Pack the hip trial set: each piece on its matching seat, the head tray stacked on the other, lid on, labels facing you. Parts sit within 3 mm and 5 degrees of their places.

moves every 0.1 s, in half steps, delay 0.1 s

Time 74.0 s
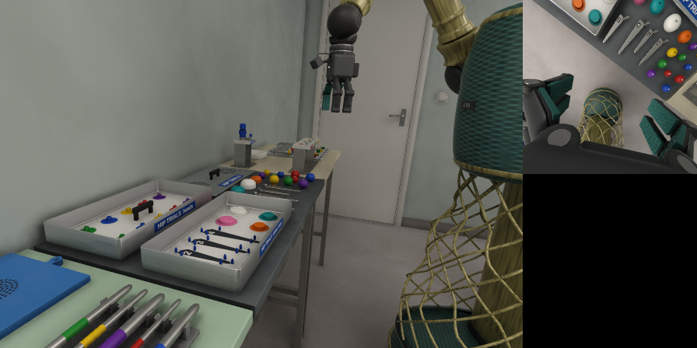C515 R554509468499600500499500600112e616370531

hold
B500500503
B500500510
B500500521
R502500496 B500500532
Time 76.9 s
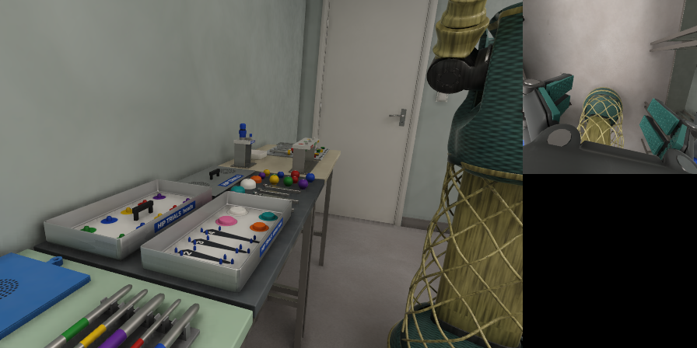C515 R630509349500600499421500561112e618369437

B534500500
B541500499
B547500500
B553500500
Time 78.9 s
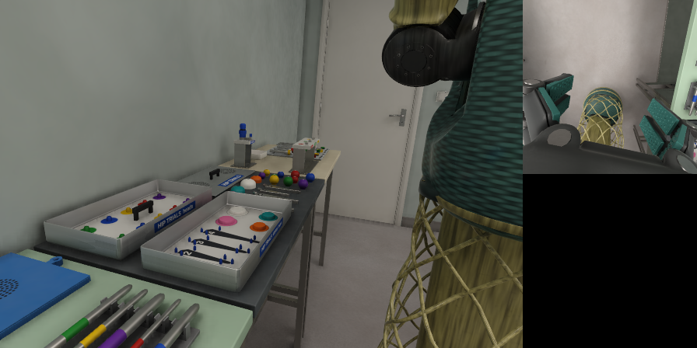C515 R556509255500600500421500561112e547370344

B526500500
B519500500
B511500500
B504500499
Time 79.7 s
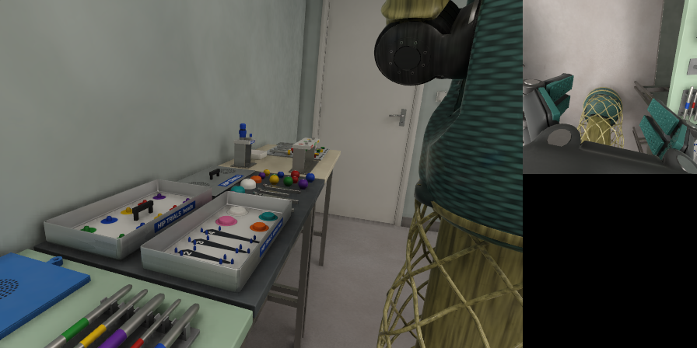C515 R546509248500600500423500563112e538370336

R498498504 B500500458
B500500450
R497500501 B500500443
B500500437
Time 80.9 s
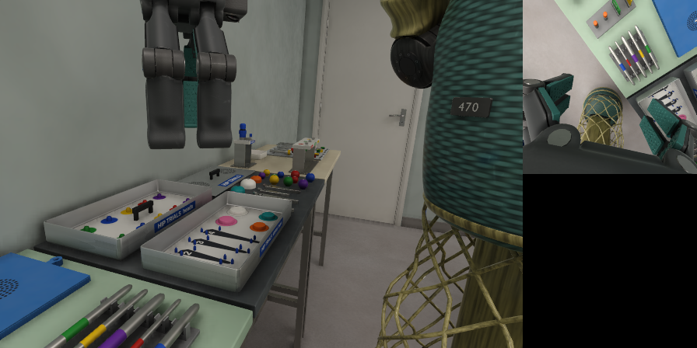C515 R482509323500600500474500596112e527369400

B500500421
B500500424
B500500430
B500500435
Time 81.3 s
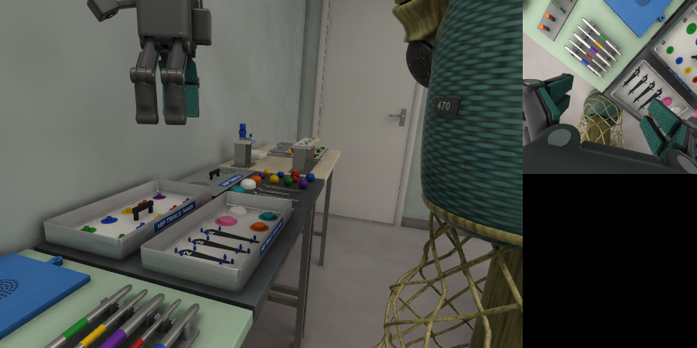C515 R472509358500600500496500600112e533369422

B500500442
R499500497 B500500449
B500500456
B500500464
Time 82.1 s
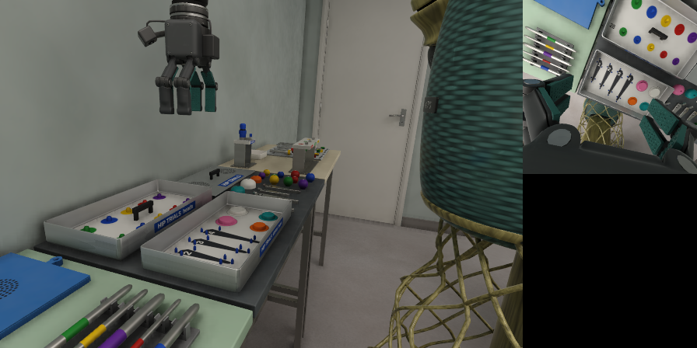C515 R470509391499600500518500598112e543370442

hold
hold
hold
R508504511500500500460
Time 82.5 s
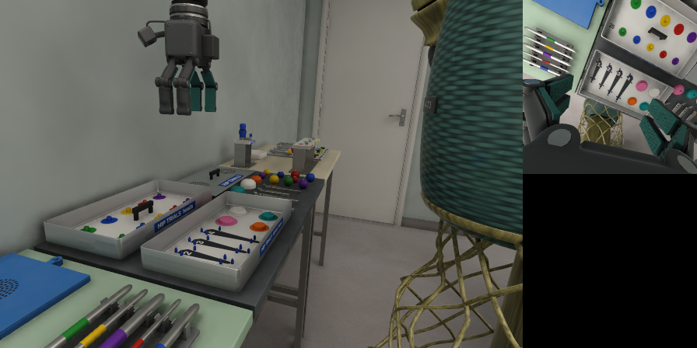C515 R470509391499600500517500598112e543370441

R515510525500500500460
R526516546500500500460
R537522565499502502460
R548528579501502503474
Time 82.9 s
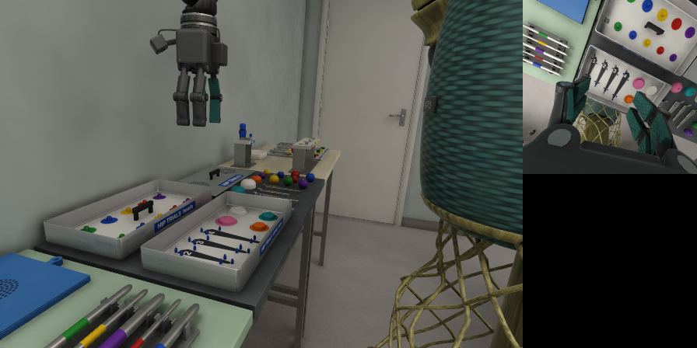C515 R475513400499600500518501598058e545368446

R553532588501502503500
R556534592501504503500e522488537
R555534593501504503500e522488537
R555534593503504504500e519490529
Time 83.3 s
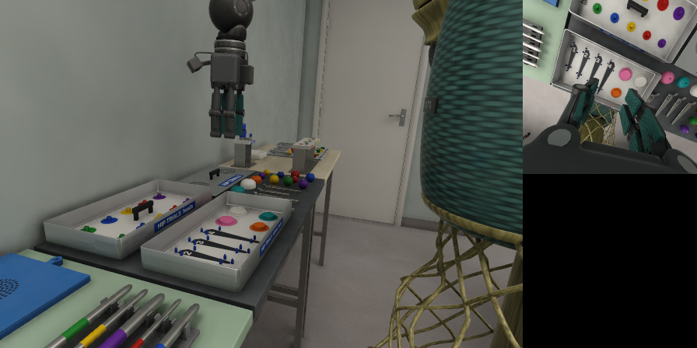C515 R487520420497600500520501598048e550365454

R556534592504504502500
R555534589504504502500
R554534591503504504500
R555534593501504503500
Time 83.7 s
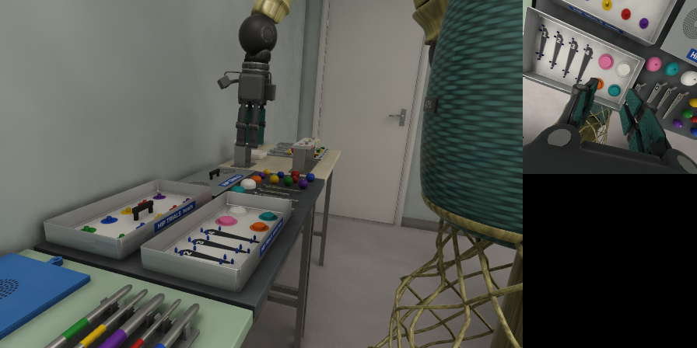C515 R497527437495600501523500597048e553364459

R555534593501504503500
R553534592503504504500
R554534591504504502500
R555534589504504502500
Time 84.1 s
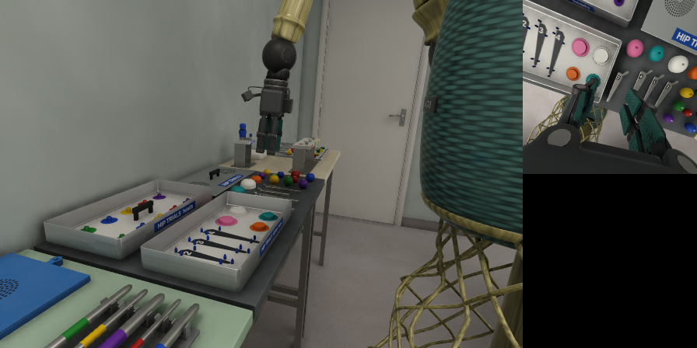C515 R510535459492600501526501597048e554364466

R556534592503504504500
R555534593503504504500
R553534592503504504500
R553536592504504502500
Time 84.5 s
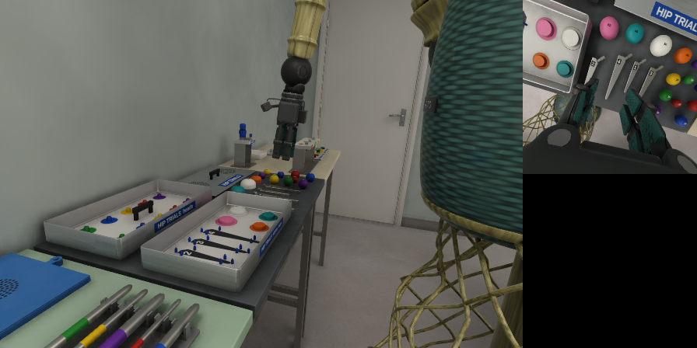C515 R522543479489599502528501596048e552367473

R553536592504504502500
R553536592503504504500
R551536592e479534548
R547538585502504501500
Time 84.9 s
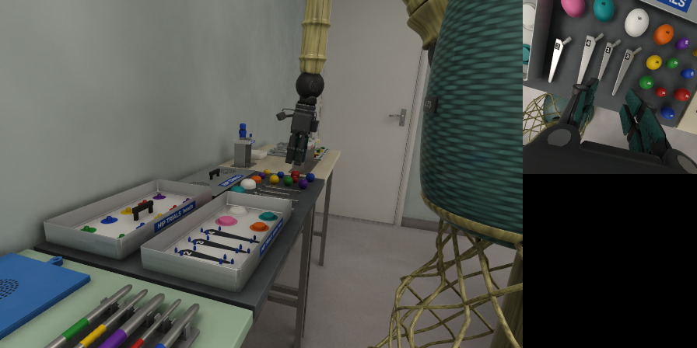C515 R534551499487599503530501595048e548374484

R542540574
R531540555
R518538536504500502500
R509528518
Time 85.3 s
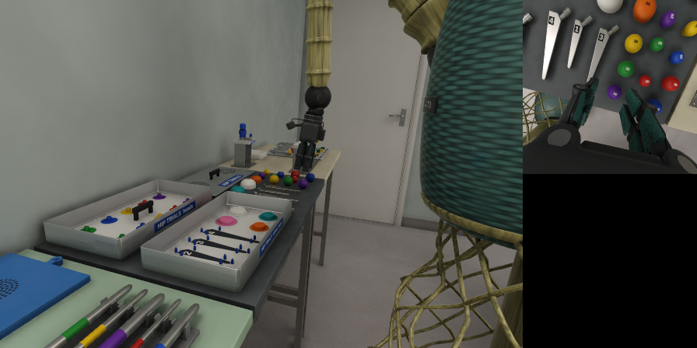C515 R541559511486599503532501595048e543383493

R504516506
hold
hold
R498500499
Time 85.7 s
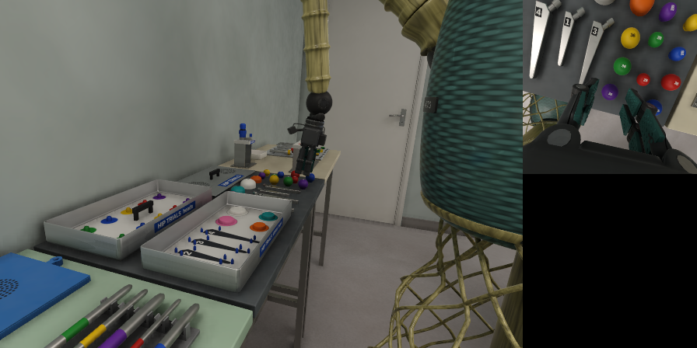C515 R542561512486599504532500595048e540385493

hold
hold
hold
R500510500
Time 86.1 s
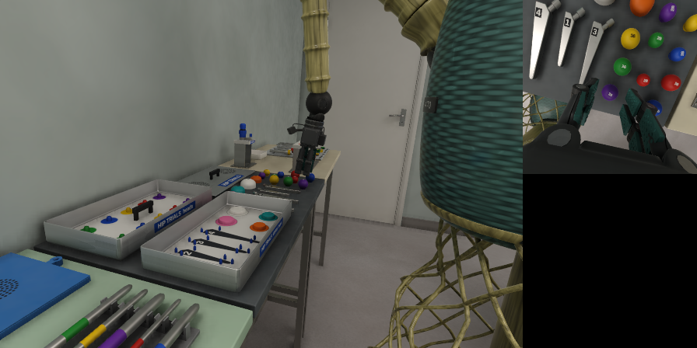C515 R542561512486599505532500595048e539386492

R501522503
R501538503
R499548502
R500544500
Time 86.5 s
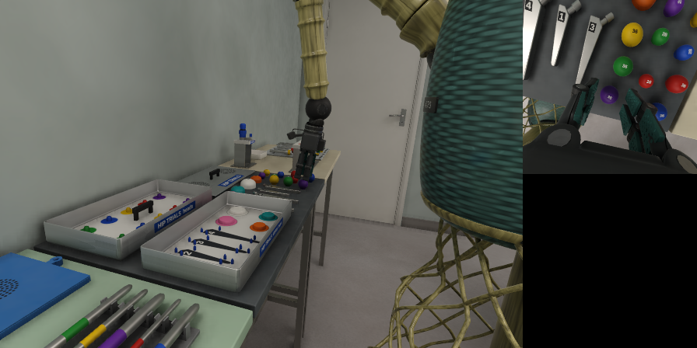C515 R541569513486599504532500595048e531394493

R501532498
R501520498
R500512500
hold
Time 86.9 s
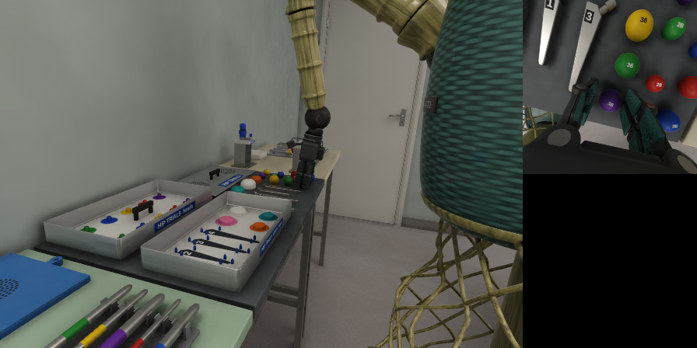C515 R542574513486599505532500595048e526400493

hold
R501500498500502500483
hold
hold
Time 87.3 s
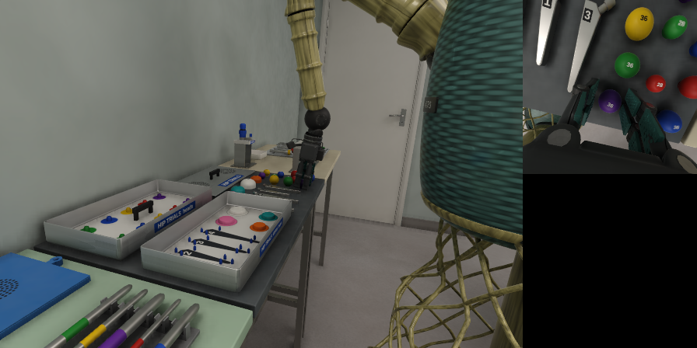C515 R542575513486599505533500595040e526401493

hold
hold
hold
R500486500
R500470500
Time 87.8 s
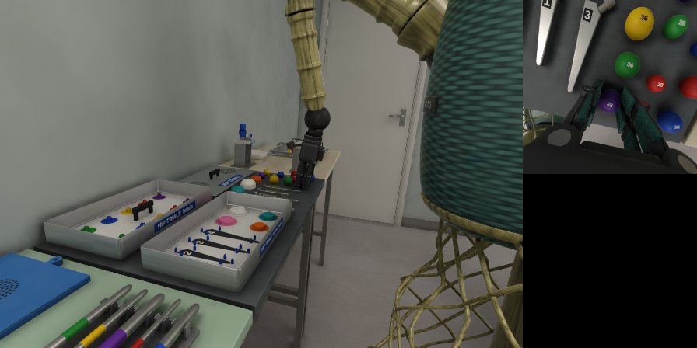C515 R541574513487599505533500595033e527399493

R501444498
R495426496
R469422485
R439434475
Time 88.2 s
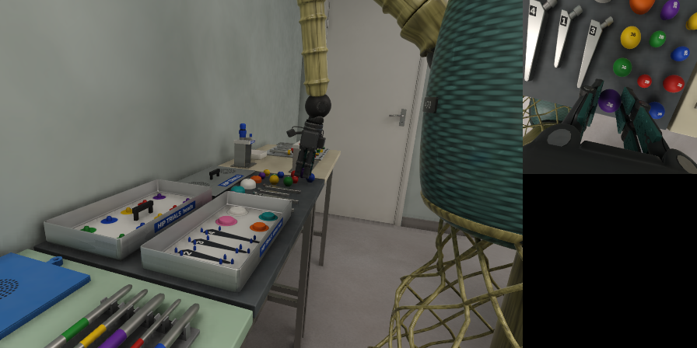C515 R539560511486599505533500595033e541384493

R414458467
R401480461
R397494461
R397498461
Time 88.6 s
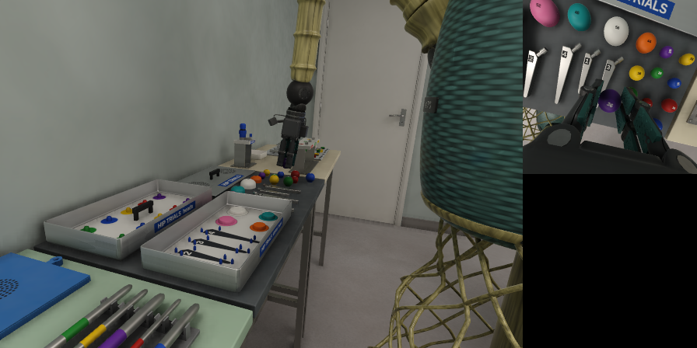C515 R519554504487599505533500594033e545378489

R399500460
R398500457
R397500456500498500500e478520500
R398500459e476522504
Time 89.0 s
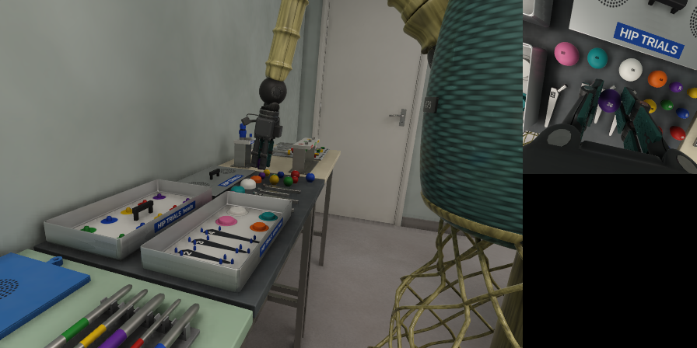C515 R497554495488599505532499595033e540382487

R399500462e472524498
R399498460
R398500457
R398498457499500502500
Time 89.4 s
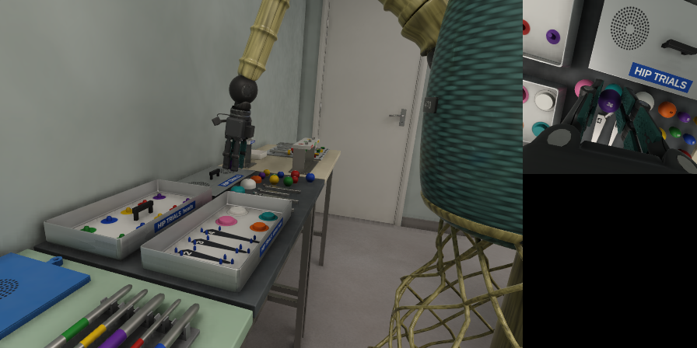C515 R478554488488599505532499595033e535386487

R398500459
R399500460
R399500460
R399500460e462542491
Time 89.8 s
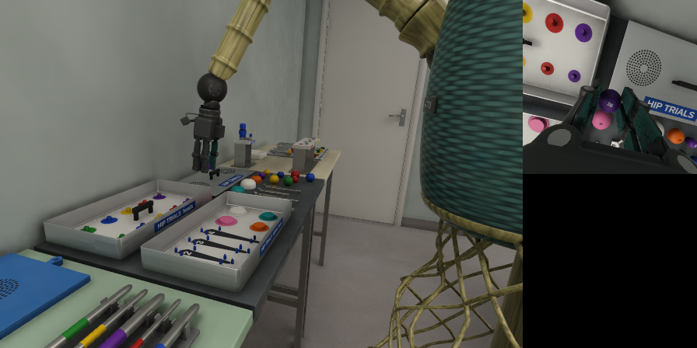C515 R456554479488599505532500595033e527393484

R403502462
R408506464
R420510468
R435516473
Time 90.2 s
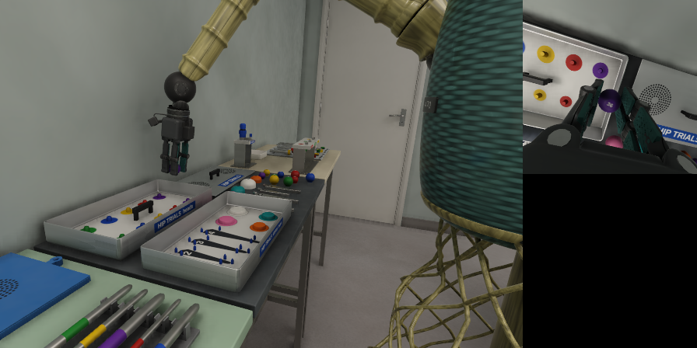C515 R433555470488599505532500595033e517405480

R455520483
R474522490
R488516497
R496510498
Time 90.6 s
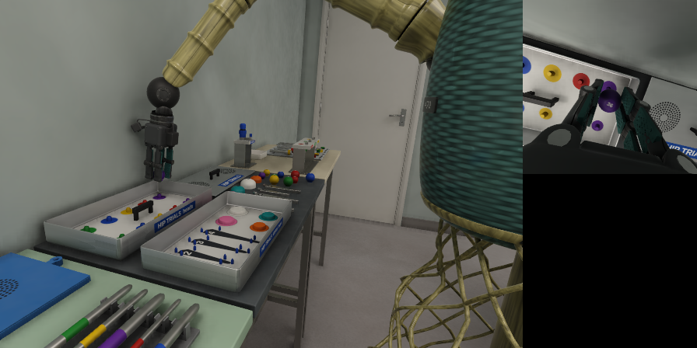C515 R427560467487599505532500595033e512412478

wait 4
R500500500
hold
hold
hold
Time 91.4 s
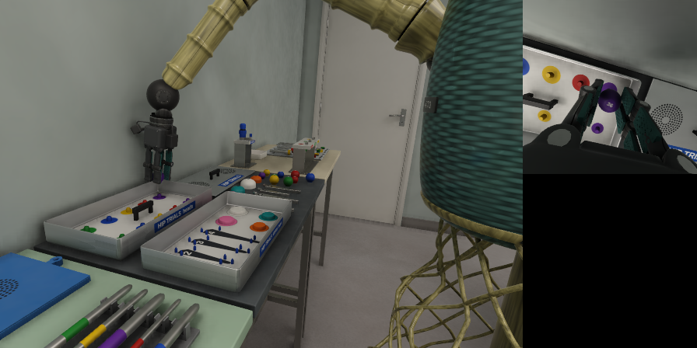C515 R426560467487599505532500595033e512412478

hold
hold
R503498499
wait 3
R500510500
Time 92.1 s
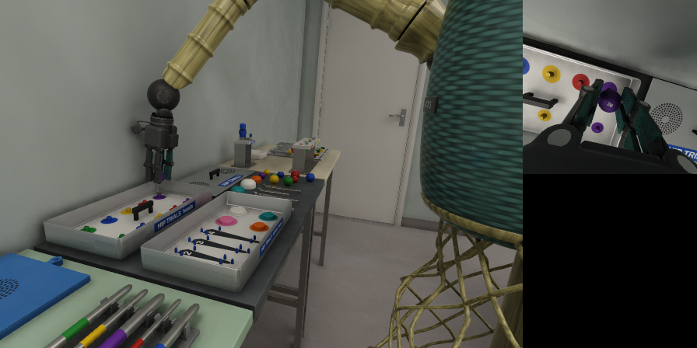C515 R427560467487599505532500595033e512412478

R500524500
R500538500
R500544500e486530502
R502538501
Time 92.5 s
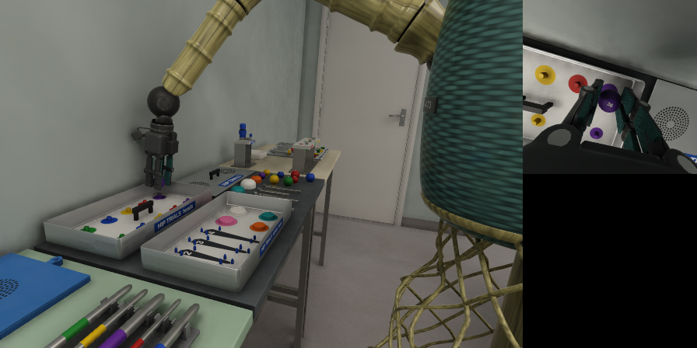C515 R427566468487599505532500595033e510415477

R500526500
R501516498
R501512498
R500506500
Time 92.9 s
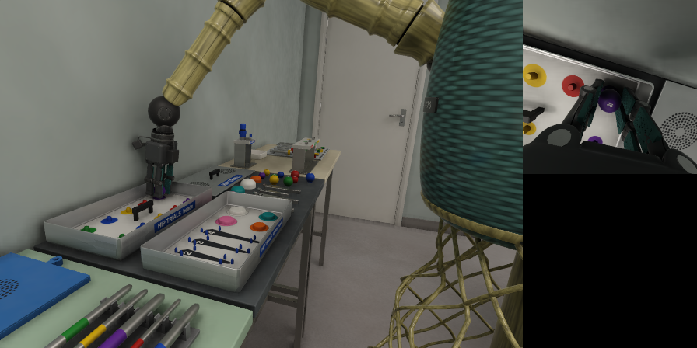C515 R427571468487599504532500595033e508420477

hold
hold
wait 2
R500498500500500500508
hold
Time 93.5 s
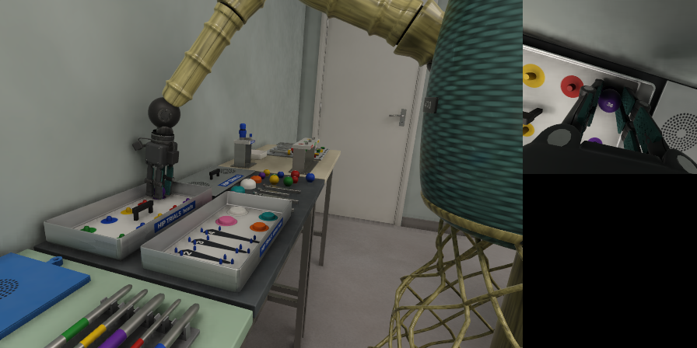C515 R427572468487599504532500595033e508420477

hold
hold
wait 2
R501486498
R503470499
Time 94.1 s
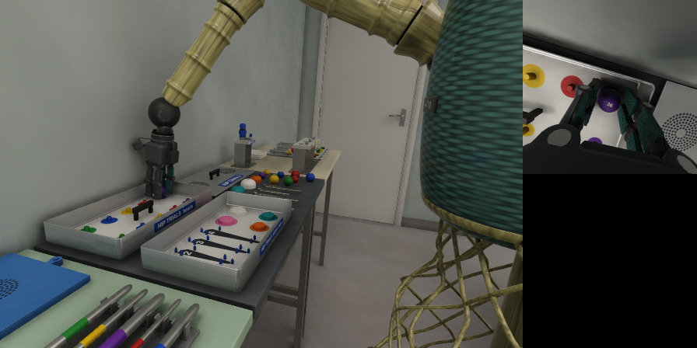C515 R427572468487599504532500595041e508419477

R504444502
R513430506500504500500
R538436523500514500500
R565456540500526500500
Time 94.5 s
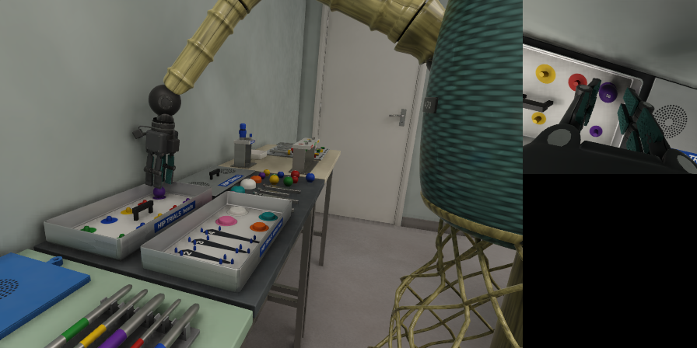C515 R428562468487599505533500594041e512412478

R575478548500534500500e535448501
R573490547501538498500
R571498546501540498500
R570500543501540498500
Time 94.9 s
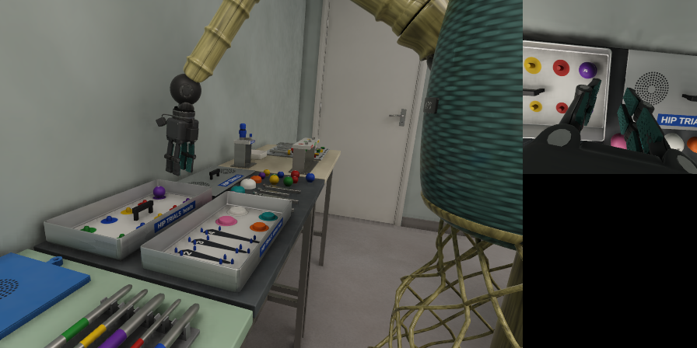C515 R444555479488599508557500582041e521399476

R570500543501538498500
R570500543501538498500
R569498545500538500500
R569500545500538500500
